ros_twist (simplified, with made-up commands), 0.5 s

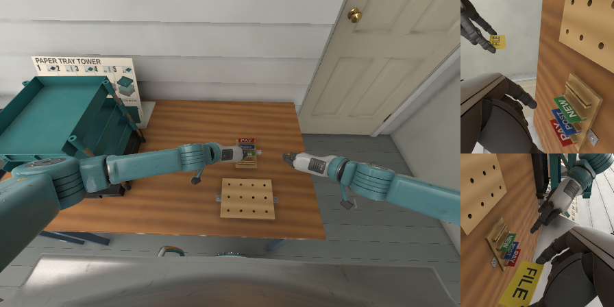R 446 -211 159, 70 -5 -71, 17 98 10, 44, tips 15 6 124, 15 88 125, 6 44 69. L 503 7 112, 71 -1 -70, 1 100 0, 58, tips 15 3 124, 15 -96 125, 6 -43 74. Base. Camera 114 2 673, 56 2 -83, 3 -100 0

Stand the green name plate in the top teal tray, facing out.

right_twist: {linear: {x: -0.001, y: -0.002, z: 0.000}, angular: {x: 0.00, y: 0.00, z: 0.00}}
right_gripper: {position: 0.029}
right_thumb: {thumb_x: 0.000, thumb_y: 0.000, thumb_z: 0.000}
right_index: {index_x: 0.000, index_y: 0.000, index_z: 0.000}
right_middle: {middle_x: 0.000, middle_y: 0.000, middle_z: 0.000}
left_twist: {linear: {x: 0.071, y: -0.107, z: -0.089}, angular: {x: 0.00, y: 0.00, z: 0.02}}
left_gripper: {position: 0.058}
left_thumb: {thumb_x: 0.000, thumb_y: 0.000, thumb_z: 0.000}
left_index: {index_x: 0.000, index_y: 0.000, index_z: 0.000}
left_middle: {middle_x: 0.000, middle_y: 0.000, middle_z: 0.000}
cmd_vel: {linear: {x: 0.000, y: 0.000}, angular: {z: 0.000}}
